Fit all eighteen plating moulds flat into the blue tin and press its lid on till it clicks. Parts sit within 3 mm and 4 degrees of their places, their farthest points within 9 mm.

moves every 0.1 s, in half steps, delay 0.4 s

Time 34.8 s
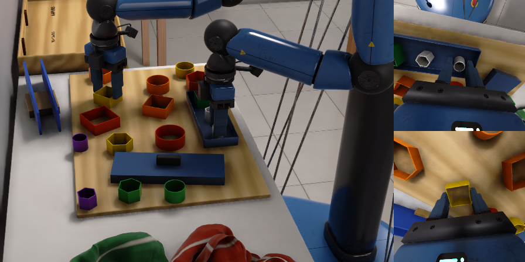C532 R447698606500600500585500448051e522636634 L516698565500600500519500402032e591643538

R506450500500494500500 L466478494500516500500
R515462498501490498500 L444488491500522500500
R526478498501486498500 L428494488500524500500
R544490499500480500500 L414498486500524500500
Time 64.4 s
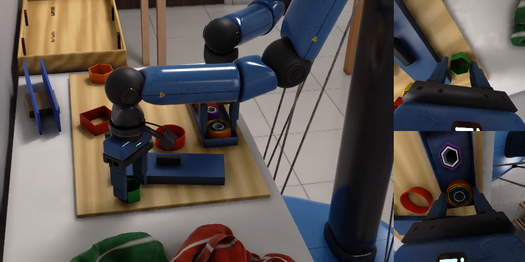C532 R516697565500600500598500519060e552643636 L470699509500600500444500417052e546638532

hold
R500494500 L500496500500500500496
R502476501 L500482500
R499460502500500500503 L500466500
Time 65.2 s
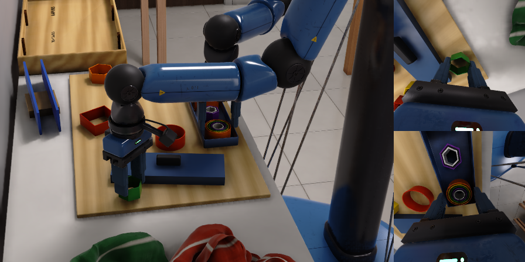C532 R516694565500600500598500519067e552643636 L470696508500600500444500417043e546638532

R434498563500494500500 L522490543500494500500
R428500570 L534494561500492500500
R423500572502496501500 L542498574500492500500
R423498572502494501500 L546498581502494501500
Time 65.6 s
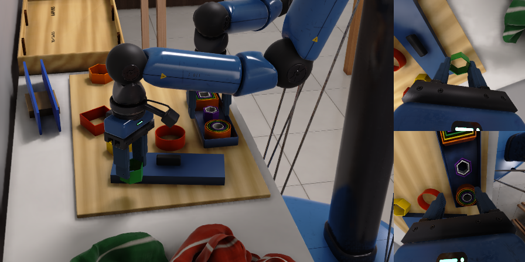C532 R509690572500600500598500521070e551643638 L471687511500600500445500416043e547638533

R423498572 L547500586502494501500
R421500572499496502500 L547500586501492498500
R421500572501494503500 L547500584501492498500
R423500572502494501500 L547500584502492501500
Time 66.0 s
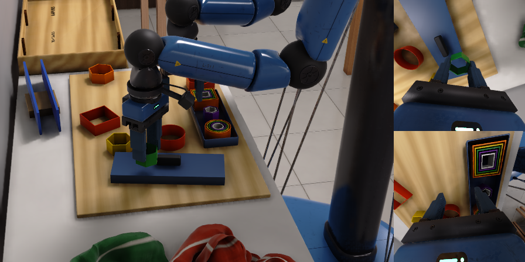C532 R493690587501600500597499525070e550644641 L479686525499600499450499413043e555641538

R421500572502496501500 L547500586502492501500
R421500572501496503500 L547500586501494498500
R421498572501496503500 L547502584501494498500
R421500572500496500500 L547502584502492501500
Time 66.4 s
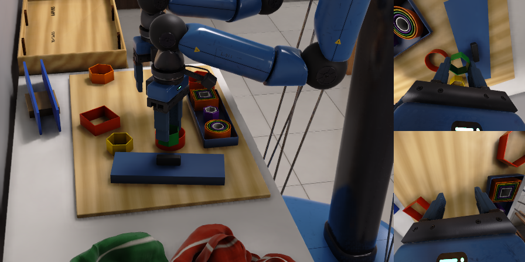C532 R475690603501600500596500529070e546643641 L489686544500600499455499410043e567643542

R421500572500494500500 L547502586502492501500
R424502571 L545504585503492499500
R435504561501496503500 L540506573503492499500
R447504549501496503500 L532508558502494501500
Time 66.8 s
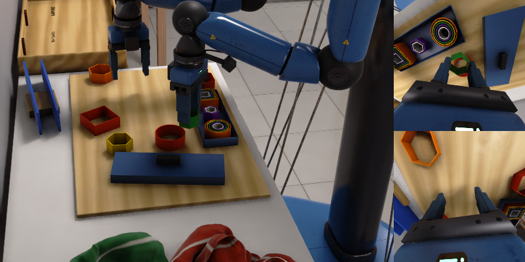C532 R458690619500600500595500532070e536641641 L500686563500600499460499408043e575644543

R463504532502496501500 L521508540500496500500
R479504521 L513506525501496498500
R491504510 L505504512
R497502501
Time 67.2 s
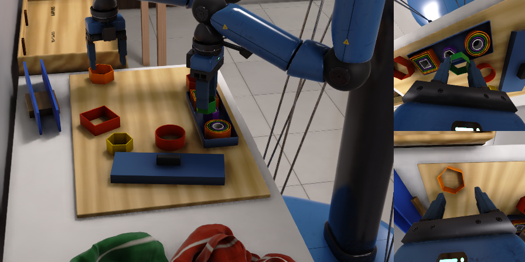C532 R443691634500600499593500536070e523637643 L510687580500600500466499406043e579644542

hold
hold
hold
hold
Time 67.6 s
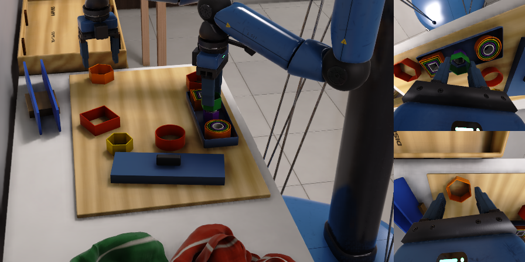C532 R439692637501600500593499537070e518635644 L512688584500600500468500405043e579644542

L500506500
L502514501
L502522501
L500528500
L500530500
L500528500
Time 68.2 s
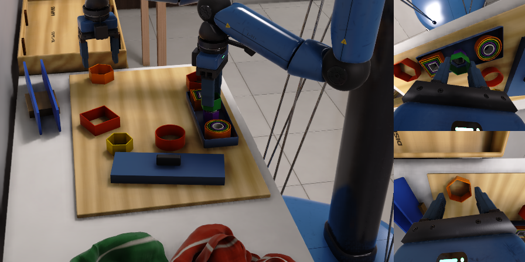C532 R439692637500600500593500537070e518635644 L512689584500600500468500405043e579644542

L500518500
L500510500499500502510
L500504500499500502507
hold
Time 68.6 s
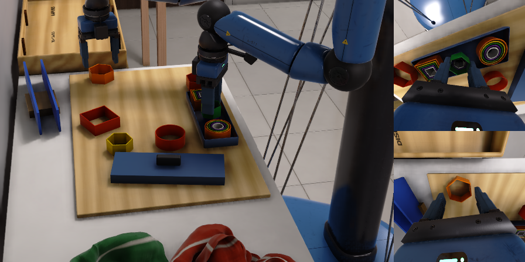C532 R439692637500600500593500537070e518635644 L512694584500600500468500405043e579644542

hold
hold
hold
L500496500
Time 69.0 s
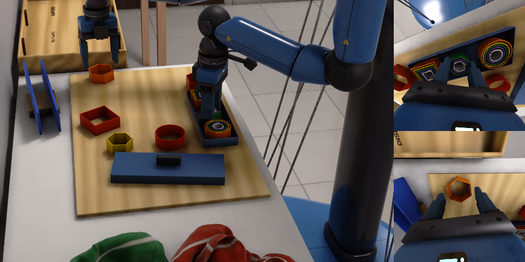C532 R439692637500600500593500537070e518635644 L512698584500600500468499405043e580644542

L500478500
L499460497500502500511
L486464490500510500500
L470478482501518498500
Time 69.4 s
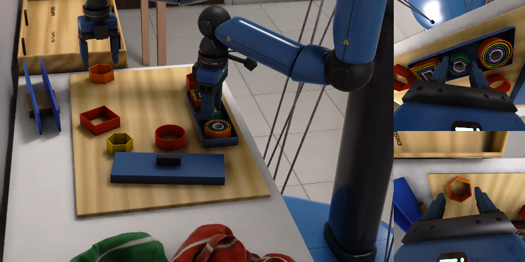C532 R439692637500600500593500537070e518635644 L512698584500600500468499405050e580644542

L449488469501524498500
L433494458500526500500
L419496450500528500500
L411498443500528500500
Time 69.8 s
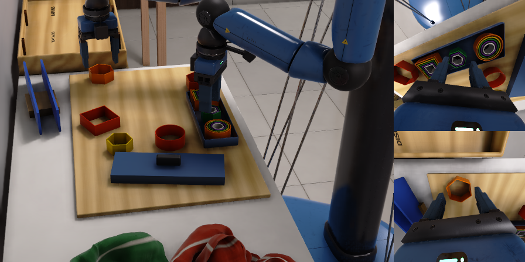C532 R439692637500600500593500537070e518635644 L510691583499600500463500407050e579644542

L407500442499528502500
L407500442499528502500
L407500442497528501500
L409502442497526501500
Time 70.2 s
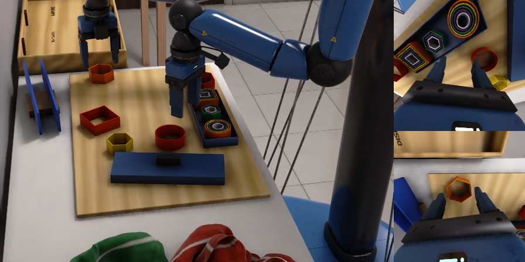C532 R439692637500600500593500537070e518635644 L494690573500600501445501416061e570644546

L421504450500526500500
L437504460500526500500
L456506472499520502500
L475506486499512502500
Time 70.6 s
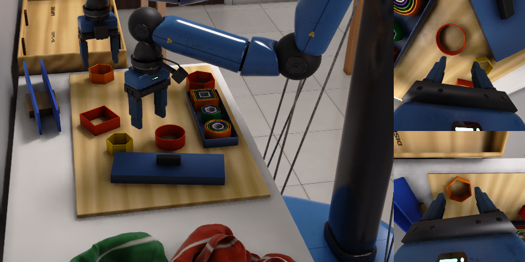C532 R439692637500600500593500537070e518635644 L473690560500600500429500430061e554641547

L489502495499506502500
hold
hold
hold
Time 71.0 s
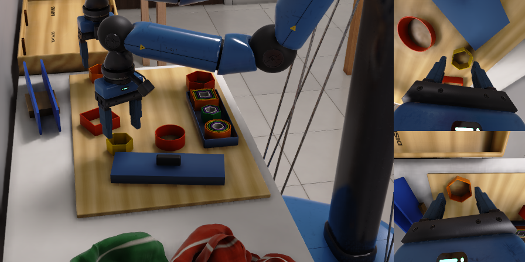C532 R438692637500600500593500537070e518635644 L461692552500600501418501443061e541636545

hold
L502504501
L502508501
L500514500
L500518500
L500520500
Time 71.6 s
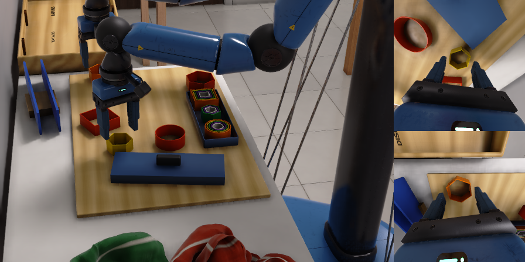C532 R439692637500600500593500537070e518635644 L460692552500600500417500444061e540636545

L500518500
L500512500
L500506500
hold
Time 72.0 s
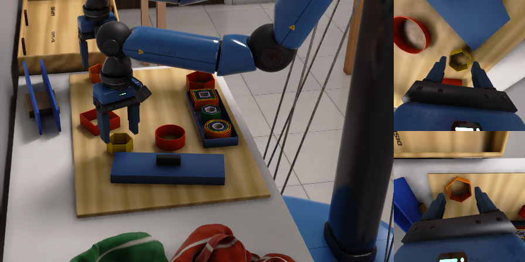C532 R439692637500600500593500537070e518635644 L460695552500600500417500444061e540636545

hold
L500500500500500500487
hold
hold
